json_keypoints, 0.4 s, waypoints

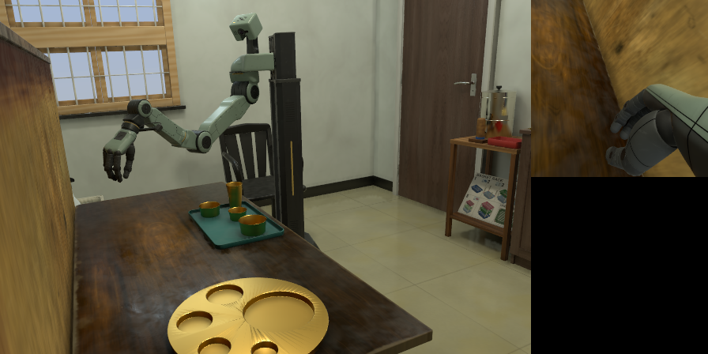R 605 586 840, 14 -5 -99, 50 87 3, 24, tips 20 35 148, 31 77 150, 8 77 150, -13 48 79. Base. Camera 280 2086 1185, -13 -96 -25, -99 15 -5
{"arm": {"points": [587.7, 591.5, 958.8, 593.8, 567.1, 839.4, 615.5, 604.8, 840.8], "thumb": [19.8, 34.6, 148.3], "index": [30.6, 77.2, 150.1], "middle": [8.0, 77.4, 149.7], "ring": [-13.5, 48.2, 79.5]}, "base": [0.0, 0.0, 0.000]}

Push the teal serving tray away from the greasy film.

{"arm": {"points": [466.3, 676.2, 961.3, 477.6, 652.2, 842.2, 490.9, 694.4, 843.1], "thumb": [19.9, 34.7, 148.3], "index": [30.6, 77.4, 150.2], "middle": [8.1, 78.1, 149.7], "ring": [-13.5, 48.3, 79.6]}}
